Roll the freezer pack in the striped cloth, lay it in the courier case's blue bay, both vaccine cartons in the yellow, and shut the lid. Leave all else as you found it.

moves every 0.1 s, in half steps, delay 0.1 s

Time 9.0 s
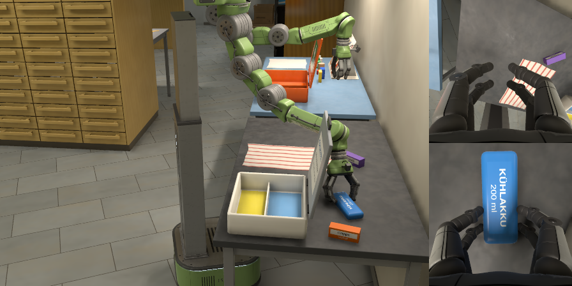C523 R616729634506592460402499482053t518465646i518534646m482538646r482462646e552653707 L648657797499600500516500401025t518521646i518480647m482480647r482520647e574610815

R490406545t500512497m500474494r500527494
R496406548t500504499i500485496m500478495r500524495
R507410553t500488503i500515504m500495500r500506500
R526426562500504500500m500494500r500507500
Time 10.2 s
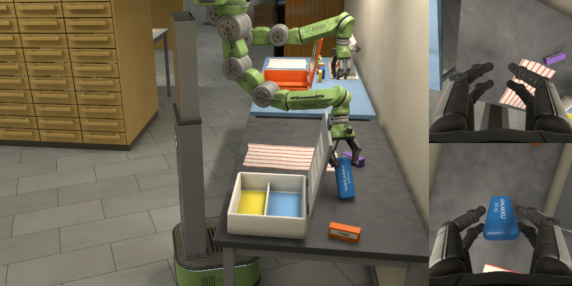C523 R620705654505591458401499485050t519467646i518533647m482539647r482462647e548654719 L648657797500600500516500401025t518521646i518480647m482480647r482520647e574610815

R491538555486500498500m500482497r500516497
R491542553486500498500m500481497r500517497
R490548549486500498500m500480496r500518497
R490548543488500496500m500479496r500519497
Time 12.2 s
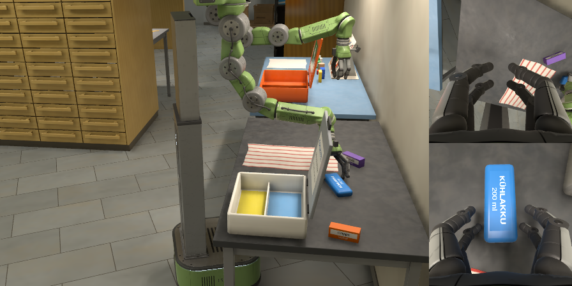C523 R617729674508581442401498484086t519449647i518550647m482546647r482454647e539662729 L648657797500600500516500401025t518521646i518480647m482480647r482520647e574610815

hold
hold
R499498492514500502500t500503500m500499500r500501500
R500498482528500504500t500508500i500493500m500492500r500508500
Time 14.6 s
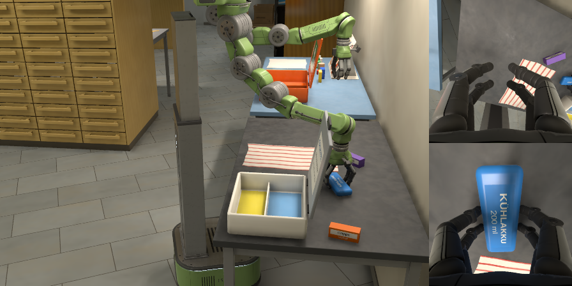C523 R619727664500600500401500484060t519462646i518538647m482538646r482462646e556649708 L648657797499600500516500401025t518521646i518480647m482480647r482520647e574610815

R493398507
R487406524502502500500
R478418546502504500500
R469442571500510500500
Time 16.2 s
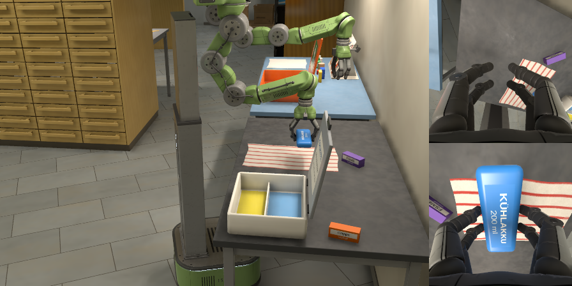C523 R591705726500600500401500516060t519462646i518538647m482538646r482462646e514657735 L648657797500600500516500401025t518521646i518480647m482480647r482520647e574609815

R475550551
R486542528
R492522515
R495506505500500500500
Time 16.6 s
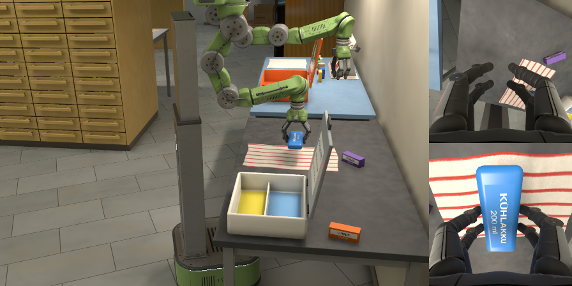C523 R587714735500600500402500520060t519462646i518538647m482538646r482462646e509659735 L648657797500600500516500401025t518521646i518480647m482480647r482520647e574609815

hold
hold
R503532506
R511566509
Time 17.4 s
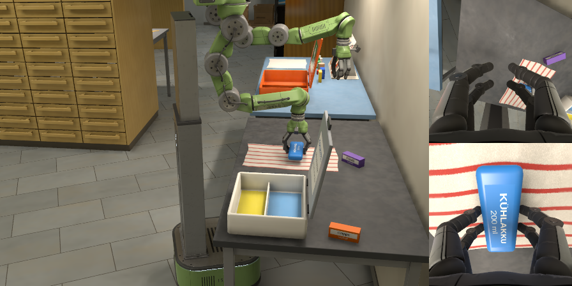C523 R588729737499600500402499520060t519462646i518538647m482538646r482462646e511663735 L648657797500600500516500401025t518521646i518480647m482480647r482520647e574610815

R496510501t500504499i500494499m500493499r500507499
R496502501t500499500i500501500m500501500r500499500
Rt500499500i500501500m500501500r500499500
Rt500498500i500502500m500502500r500499500
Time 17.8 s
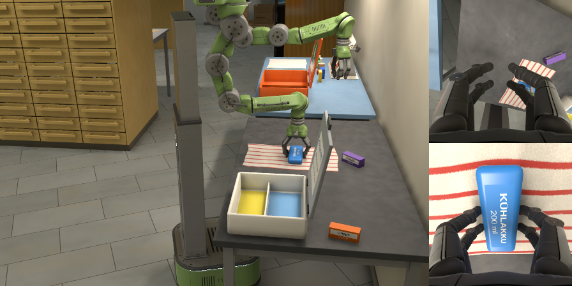C523 R588732737500600500402500520064t519460646i518540647m482540646r482460646e511663735 L648657797500600500516500401025t518521646i518480647m482480647r482520647e574610815

R500498502t500498500i500502500m500502500r500498500
Rt500495500i500505500m500505500r500495500
Rt500494500i500506500m500506500r500493500
Rr500495500
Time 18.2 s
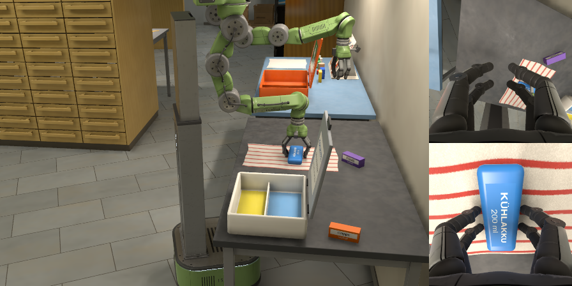C523 R588732737500600500402500520069t519458646i518543647m482542646r482458646e511663735 L648657797500600500516500401025t518521646i518480647m482480647r482520647e574610815

hold
R498494500i500501500
R498468500
R498438502
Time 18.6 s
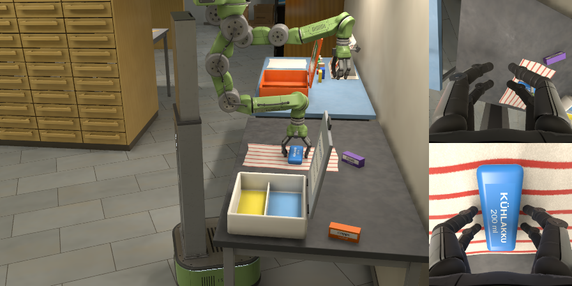C523 R588731737500600500402500520078t519453646i518547647m482547646r482454646e511663735 L648657797500600500516500401025t518521646i518480647m482480647r482520647e574610815

R496424501
R498426502
R498454502
R498482502
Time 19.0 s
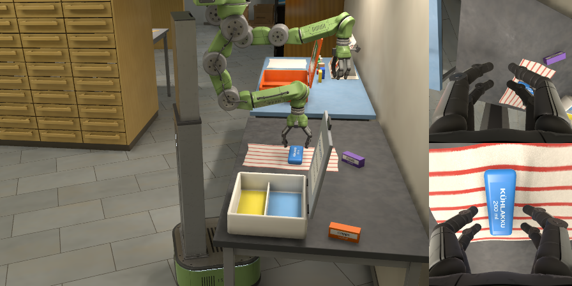C523 R588716737500600500402500520078t519453646i518547647m482547646r482453646e511660735 L648657797500600500516500401025t518521646i518480647m482480647r482520647e574610815

hold
hold
hold
hold
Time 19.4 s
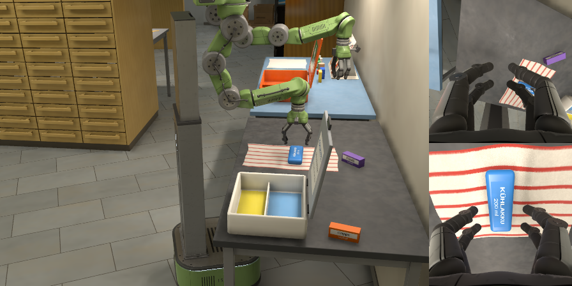C523 R588715737500600500402500520078t519453646i518547647m482547646r482453646e511660735 L648657797500600500516500401025t518521646i518480647m482480647r482520647e574610815

B500499497
B501498487
B502496472
B504493457
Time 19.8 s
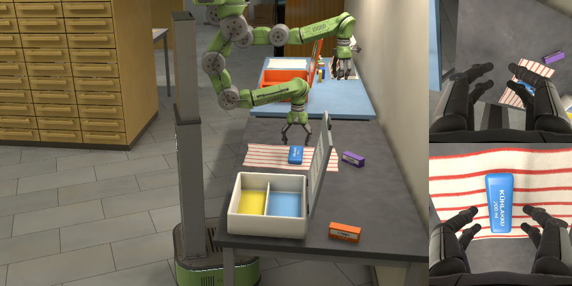C523 R587715733500600500403500524078t519453646i518547647m482547646r482453646e510660733 L649657791500600500512500401025t518521646i518480647m482480647r482520647e576610811

B505491445
B505489436
B505488429
B506487425
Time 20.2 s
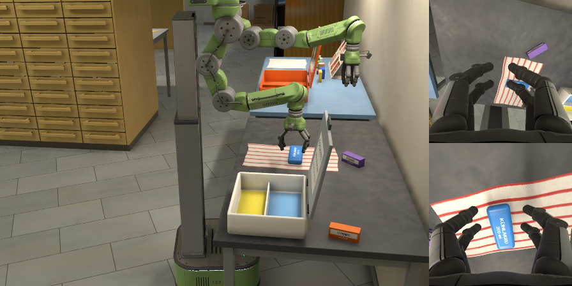C523 R580715712500600500409500541078t519453646i518547647m482547646r482453646e504660726 L651657758499600500494500400025t518521646i518480647m482480647r482520647e583609791

B506487425
B505488428
B505489434
B505491442
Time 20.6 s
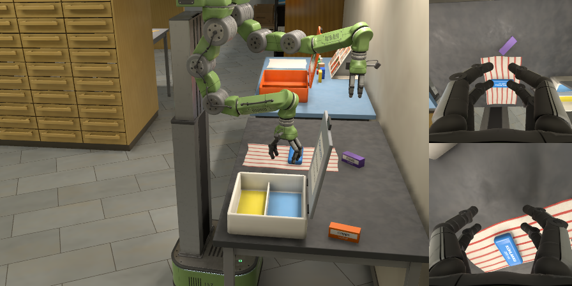C523 R567715692500600500418500557078t519453646i518547647m482547646r482453646e497660721 L646657723500600500475500403025t518521646i518480647m482480647r482520647e585610772

B504492454
B502495467
B501497482
hold
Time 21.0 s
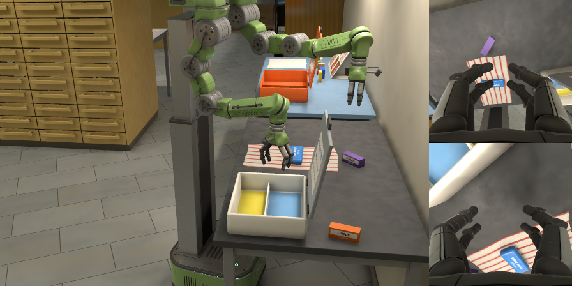C523 R557716680500600500426500567078t519453646i518547647m482547646r482453646e490660718 L640657701500600501463500407025t518521646i518480647m482480647r482520647e585610754

hold
hold
hold
hold
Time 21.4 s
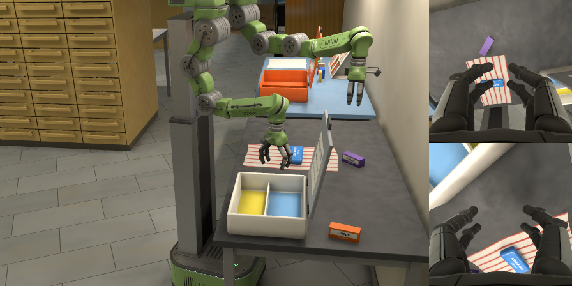C523 R557715680500600500426500567078t519453646i518547647m482547646r482453646e490660717 L640657702500600500463500407025t518521646i518480647m482480647r482520647e585610754

hold
hold
hold
hold
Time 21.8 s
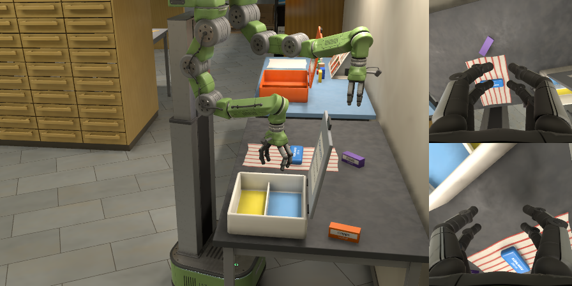C523 R557715680500600500426500567078t519453646i518547647m482547646r482453646e490660717 L640657701500600500463500407025t518521646i518480647m482480647r482520647e585610754

R532496518500492500500t500503500i500497500m500497500r500503500 L494526531500474500500
R566492533500484500500t500509500i500492500m500491500r500509500 L489554557500446500500
R582490539500480500500t500512500i500488500m500488500r500512500 L487570571500434500500
R582490539500480500500t500512500i500488500m500488500r500512500 L489568571500434500500
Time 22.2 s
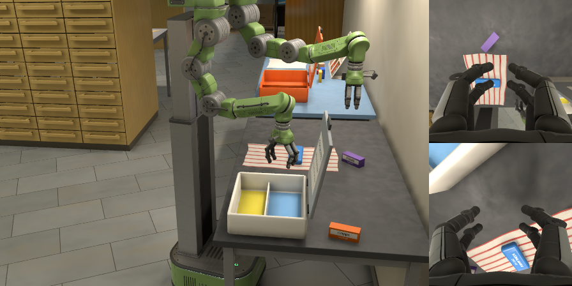C523 R568714685499600500420500560063t519461646i518540647m482540646r482461646e497660714 L638666710500600500493500400025t518521646i518480647m482480647r482520647e582621761

R582490539500480498500t500511500i500488500m500488500r500512500 L487568569500434500500
R580490539500482498500t500511500i500488500m500488500r500512500 L487566567500434500500
R578490538500482498500t500511500i500488500m500488500r500512500 L487568567500434500500
R578490536500480498500t500502500i500496499m500496499r500504499 L487568567500434500500
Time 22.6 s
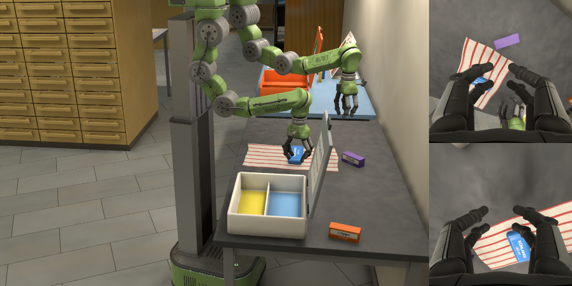C523 R586713693499600500412500548034t519476646i518526647m482526647r482475647e511659711 L636681724500600500540499408025t518521646i518480647m482480647r482520647e576636771

R580490537500480498500t500508498i500488497m500488497r500512497 L487568567502434500500
R580490537500480498500t500502500i500497500m500497500r500503500 L485568567502434502500
R580490537500480498500t500505499i500492499m500493499r500507499 L487566567500434500500
R580492537500482500500t500499501i500502501m500502501r500498501 L488566565500434500500
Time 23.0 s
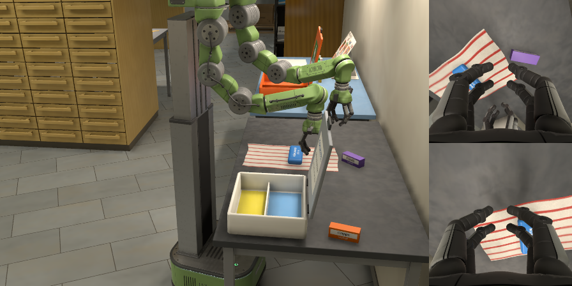C523 R601711699500600500407500536023t519480646i518519646m482519645r482482645e523657710 L634694736500600500574500433025t518521646i518480647m482480647r482520647e572645778

R580492537500480498500t500503500i500495499m500495499r500505499 L488562561500434500500
R576494536500480498500t500499501i500503501m500503501r500497501 L489560555500438500500
R561512530502484498500 L491564541500456500500
R544528520502490498500 L492564529500474500500
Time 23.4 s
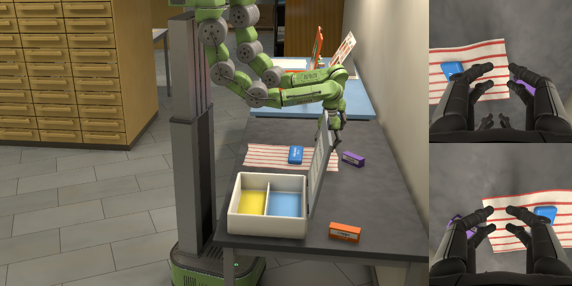C523 R619711707499600500402499522022t519481646i518519646m482519646r482482646e542649712 L632709749500600499597500475025t518521646i518480647m482480647r482520647e565655787

R523528509 L494546517
R510514503500498498500 L495522507502496498500
L496506501
L496500501500500500500
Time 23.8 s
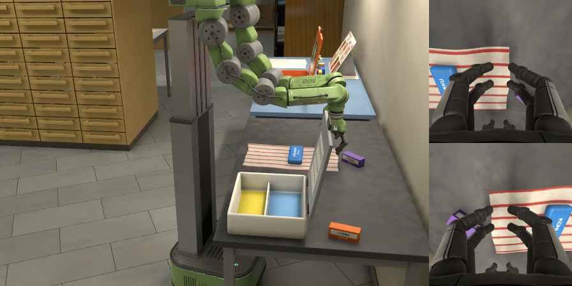C523 R623716709499600500402499519024t519480646i518520646m482520646r482480646e546648712 L631716752500600500598500481025t518521646i518480647m482480647r482520647e563657789

hold
hold
hold
hold
R498500500 L498500498
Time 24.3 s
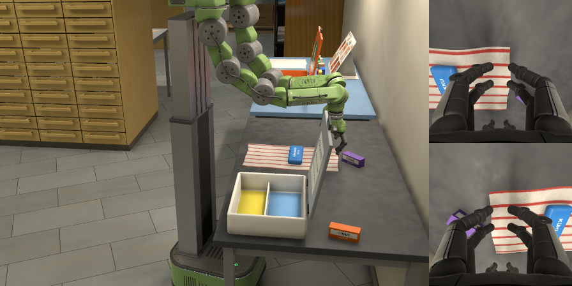C523 R623715709500600500402500519024t519480646i518520646m482520646r482480646e546648712 L631716752500600500598500481025t518521646i518480647m482480647r482520647e563657789

R496500498 L498498498
hold
hold
hold
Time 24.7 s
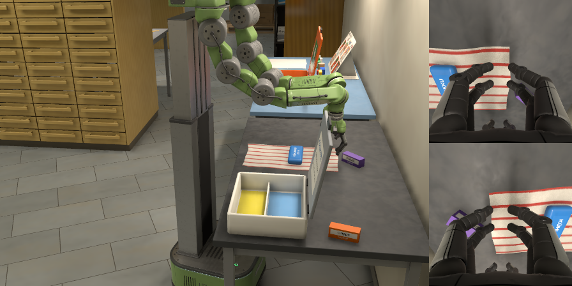C523 R623716708500600500402500519024t519480646i518520646m482520646r482480646e546648712 L631716752500600500598500481025t518521646i518480647m482480647r482520647e564657789

R500538500 L498538502
R500574500500502500500 L496576501
R500576500 L496578501500502500500
R500554502 L498554500
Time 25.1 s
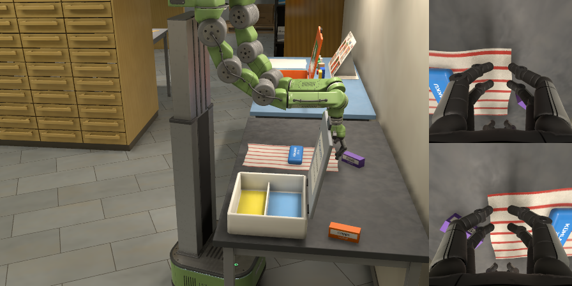C523 R623723708499600500402499520024t519480646i518520646m482520646r482480646e547649712 L631723752499600500598501480025t518521646i518480647m482480647r482520647e564658789

R498540502 L498538500
R496530501t500503500i500498500m500498500r500502500 L494530501t500497500i500503500m500503500r500497500
R492516501t500505500i500495500m500496500r500504500 L494516501t500495500i500505500m500505500r500495500
R490506501 L492506501i500505500m500505500r500495500
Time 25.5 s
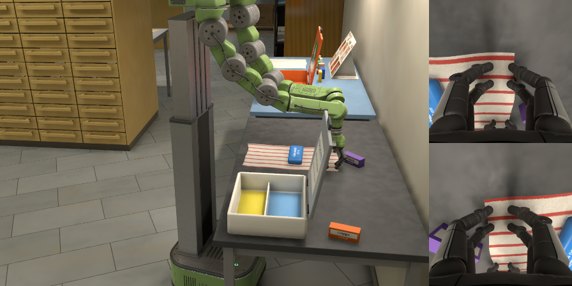C523 R623733709500600500402500520022t519482646i518520646m482520646r482481646e549648712 L631733752500600500598500480022t518519646i518481647m482481647r482519647e564659789

R488506500t500504500i500495500m500496500r500504500 L490506503t500495500i500505500m500505500r500495500
R490506501500500500500t500504500i500496500m500496500r500504500 L492506503t500495500i500505500m500505500r500495500
R490506501t500504500i500496500m500496500 L492506503t500495500i500504500m500505500r500495500
R488504500t500504501i500496501m500496501r500504501 L490506503t500496500i500504500m500505500r500496500
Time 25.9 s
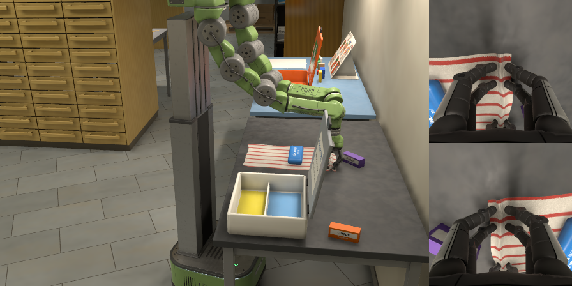C523 R622733709500600500402500520011t519487646i518514646m482515646r482486646e547650712 L630733752500600500598500480009t518512646i518487646m482487647r482513646e563660789

R488504500t500504501i500496501m500496501 L488504502t500496500i500504500m500505500r500496500
R488506500t500504500i500496500m500496500r500504500 L490504503t500496500i500504500m500505500r500496500
R490506501t500505500i500495500m500495500r500505500 L492504503t500496500i500504500m500505500r500496500
Rt500505500i500495500m500495500r500505500 Lt500496500i500504500m500505500r500496500
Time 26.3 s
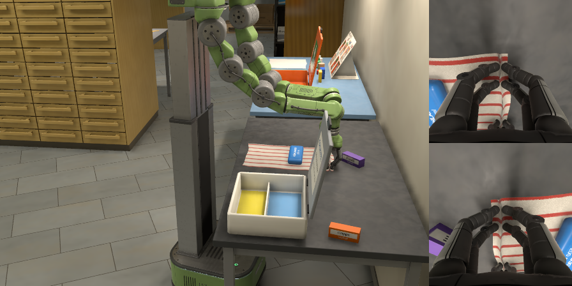C523 R621733709501600500402501520001t519492647i518509647m482510647r482490646e546651712 L628733752500600500598500480001t518508646i518491646m482492647r482509646e561660790

Rt499500500i500495500m500495500r500504500 Lt500495500i500505500m500506500r500495500
Rt500500499i500499499m500494499r500505500 L496506501t500499500i500506500m500506500r500494500
R492504501m500493499r500506499 L494504501t500497499i500503499m500504499r500497499
R490486501t500502499i500498499m500497499r500502499 L492488503t500488494i500515493m500516492r500484492
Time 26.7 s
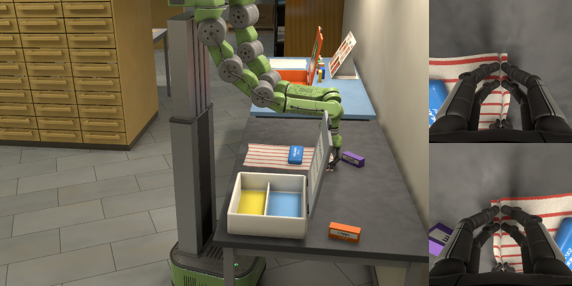C523 R620733709501600500402501520001t518491647i518509647m482507648r482492648e545651712 L628733752500600500598500480000t518508648i518492648m482493648r482509648e561660790

R484466502t500510496i500486494m500486493r500514493 L485468504t500479489i500526485m500528484r500472484
R471442504t500518491i500474487m500474485r500526485 L473446505t500474485i500534478m500535477r500465478
R454434510t500523486i500467479m500467477r500533478 L457436508
R440438512t500523487m500467478 L442440513r500465478
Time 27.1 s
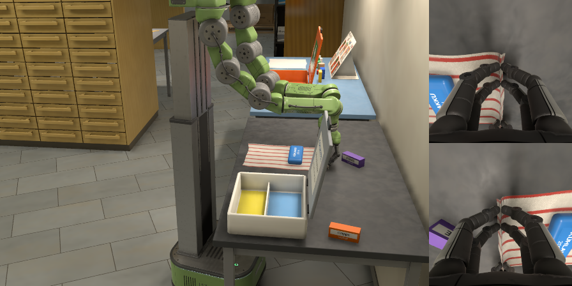C523 R616725710500600500402500520000t518493647i518508647m482507647r482492647e537654713 L625726753500600500598500480000t518507647i518492647m482493648r482509648e556661792

R432448513r500533479 L436450514
R427458515 L432462513
R426468515 L430470513
R422480514 L426480515
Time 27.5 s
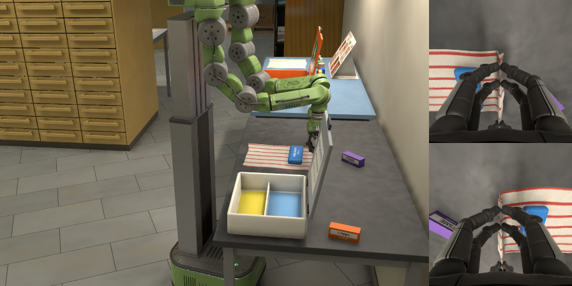C523 R602715713501600500402501520000t518493647i518508647m482507647r482492647e523657714 L611716756500600500598499480000t518507647i518492647m482493648r482509648e545663798

R419490516 L421488516
R417506517 L421504516
R419520516 L425518516
R430530513 L434528514
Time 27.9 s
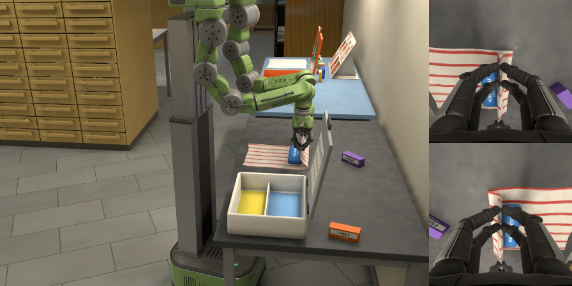C523 R586714716501600500402501520000t518493647i518508647m482507647r482492647e507660715 L595715759500600500598500480000t518507647i518492647m482493648r482509648e533664806

R442538513 L442536513
R454544510 L454542510
R465544508i500467480m500468479r500532480 L467542508i500533479m500534478r500466478
R479530503t500515492i500477487m500477486r500523487 L481528504t500484490i500523486m500524485r500475485
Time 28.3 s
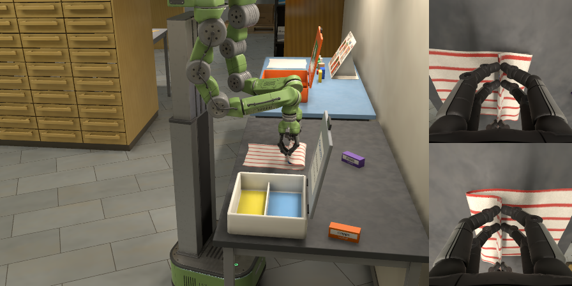C523 R574722719500600500402500520000t518493647i518508647m482507647r482492647e497663714 L584722761500600500598500480000t518507647i518492647m482493648r482509648e526665812

R494514501t500499498i500496496m500497496r500503496 L492512501t500501497i500503496m500503495r500495495
Rt500488500i500510500m500512499r500489499 Lt500512499i500489499m500488499r500510499
Rt500486500i500513500m500514500r500486500 Lt500514500i500486500m500486500r500513500
R498498500t500488501i500514501m500515501r500486501 Lt500512501i500486501m500486501r500514501
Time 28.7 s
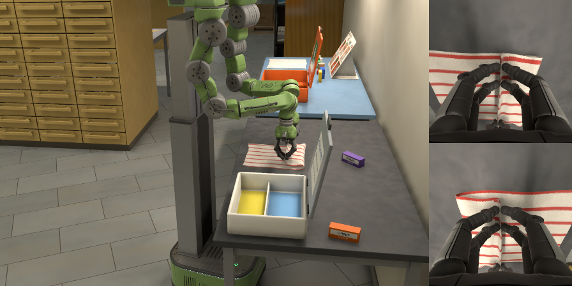C523 R573725719500600500402500520003t518490646i518508645m482508645r482491645e496663714 L583725762500600500598500480003t518510646i518492645m482492645r482509645e525665812

Rt500496501i500507501m500507501r500494501 Lt500504501i500493501m500493501r500506501
Ri500502500m500502500 Li500498500m500498500
Rt500501500m500499500 Lt500499500
Ri500499500r500501500
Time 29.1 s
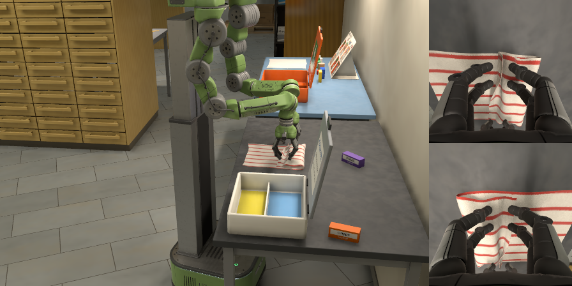C523 R573725719500600500402500520027t518479647i518521646m482521647r482479647e496663714 L583725762500600500598500480026t518521647i518479646m482479647r482521647e525665812

hold
R498492500 L498494500
R496458501 L494458501
R485424504 L485422504
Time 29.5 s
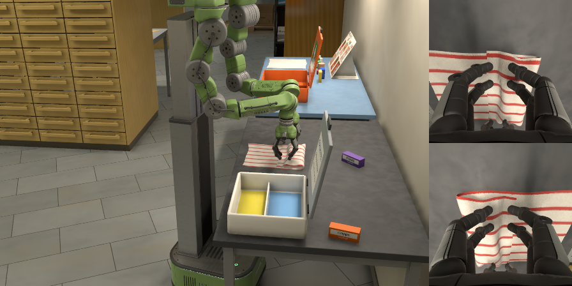C523 R573724719500600500402500520025t518479647i518520646m482520647r482479647e496662714 L583724762500600500598500480025t518520647i518479646m482479647r482521647e525665812

R455426508 L452424510
R422450514 L417450515
R401476519 L397476519
R392490520 L391490520
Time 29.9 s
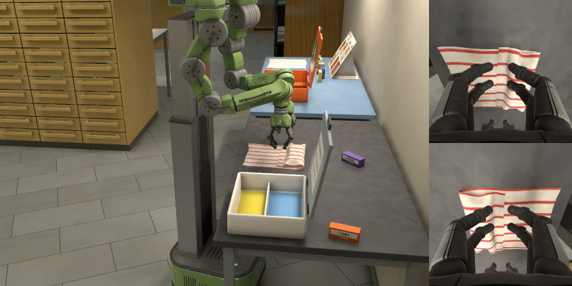C523 R562711721501600500402501520025t518479647i518520646m482520647r482479647e483659713 L572711764500600500598500480025t518520647i518479646m482479647r482521647e519661822

R393498518 L391498520
R399504517 L396502521
R417520515 L415520517
R438536512 L436536512
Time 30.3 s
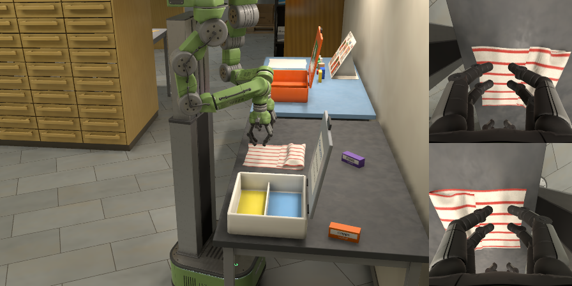C523 R540710725501600500402501520025t518479647i518520646m482520647r482479647e464655706 L549710768501600500598499480025t518520647i518479646m482479647r482521647e519657839

R463532505 L461532507
R484516502 L481516504
R496506501 L494506501
R498502502
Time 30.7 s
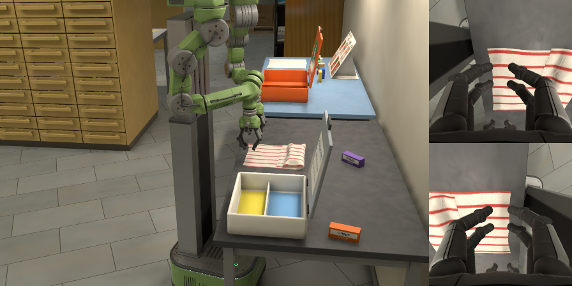C523 R534716726500600500402500520025t518479647i518520646m482520647r482479647e460654703 L542716769500600500598500480025t518520647i518479646m482479647r482521647e522657843

hold
hold
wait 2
R502500500
L502500498
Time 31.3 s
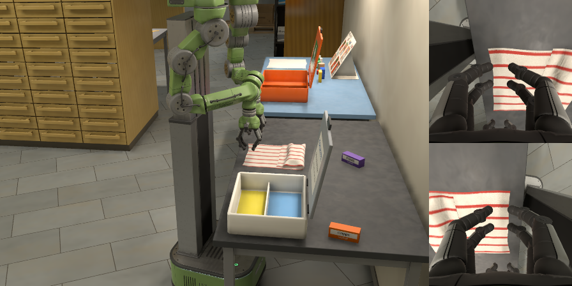C523 R533716726500600500402500520025t518479647i518520646m482520647r482479647e460654703 L542716769500600500598500480025t518520647i518479646m482479647r482521647e522657843

R502500500
hold
hold
hold
R504540497 L500540498
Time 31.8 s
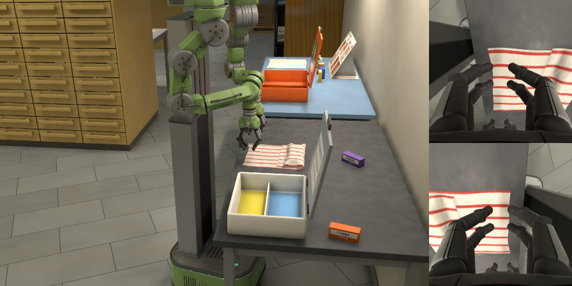C523 R534716726500600500402500520025t518479647i518520646m482520647r482479647e460654703 L542716769500600500598500480025t518520647i518479646m482479647r482521647e522657843

R507576495 L502576496
R507574495 L504576497
R504552497 L502554498
R502540498 L500538500
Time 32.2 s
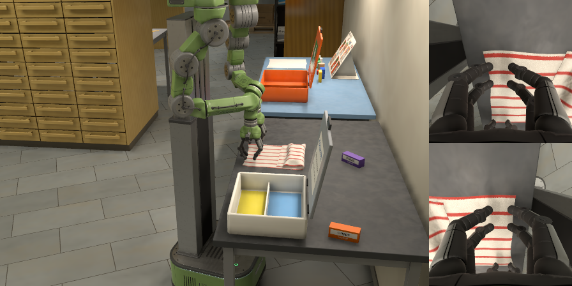C523 R535730725500600500402500520025t518479647i518520646m482520647r482479647e462657705 L543730769500600501598500480025t518520647i518479646m482479647r482521647e522659842

R500532500t500503500i500498500m500497500r500503500 L500530500t500497500i500502501m500503500r500496500
R502518500t500505500i500495500m500495500r500505500 L502518500t500495500i500504501m500505500r500494500
R502506498t500505500r500505500 L506506501t500495500i500504500m500505500
R504506497t500505500i500496500m500496500r500505500 L508506501t500495500i500505500m500505500r500494500
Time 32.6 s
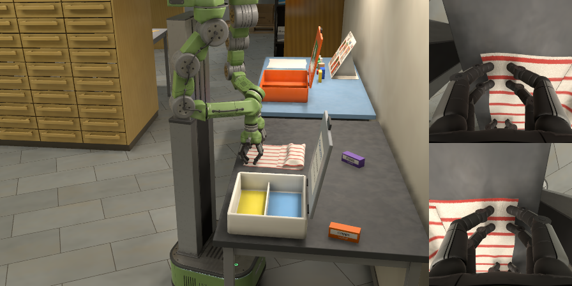C523 R536733725500600500402500520017t519484647i518516646m482517646r482483647e463658705 L543733768500600500598500480018t518516647i518482646m482483647r482516647e521659841

R506506497t500505500i500496500m500496500r500505500 L508506499t500495500i500505500m500505500r500494500
R506506497t500505500m500496500r500505500 L508506499t500495500m500505500r500495500
R506506497t500504500i500496500m500496500r500505500 L508506499t500495500i500504500m500505500r500495500
R506506497t500504500m500496500r500505500 L508506501t500495500i500504501m500505500r500495500
